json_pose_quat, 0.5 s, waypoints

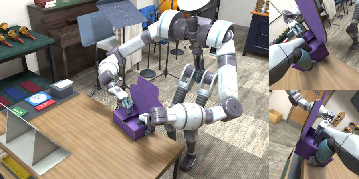R 653 -118 853, 9 34 -94, 24 91 35, 58, tips 21 19 153, 30 98 154, 6 98 154. L 710 82 828, -3 -8 -100, 34 94 -8, 3, tips 22 -49 151, 30 -73 153, 6 -72 152. Base. Camera 1692 750 1841, -68 -52 -52, -62 78 2
{"right": {"position": [0.653, -0.118, 0.853], "rotation": [0.023, 0.126, 0.976, 0.177], "gripper": 0.058, "thumb": [0.021, 0.019, 0.153], "index": [0.030, 0.098, 0.154], "middle": [0.006, 0.098, 0.154]}, "left": {"position": [0.710, 0.082, 0.828], "rotation": [0.007, -0.172, -0.984, 0.040], "gripper": 0.003, "thumb": [0.022, -0.049, 0.151], "index": [0.030, -0.073, 0.153], "middle": [0.006, -0.072, 0.152]}, "base": [0.000, 0.000, 0.000]}

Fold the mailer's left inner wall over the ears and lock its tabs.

{"right": {"position": [0.655, -0.119, 0.843], "rotation": [0.018, 0.130, 0.981, 0.140], "gripper": 0.049, "thumb": [0.021, 0.027, 0.153], "index": [0.030, 0.095, 0.155], "middle": [0.006, 0.097, 0.154]}, "left": {"position": [0.710, 0.083, 0.816], "rotation": [0.010, -0.170, -0.985, 0.037], "gripper": 0.000, "thumb": [0.023, -0.068, 0.143], "index": [0.029, -0.059, 0.148], "middle": [0.007, -0.066, 0.150]}}
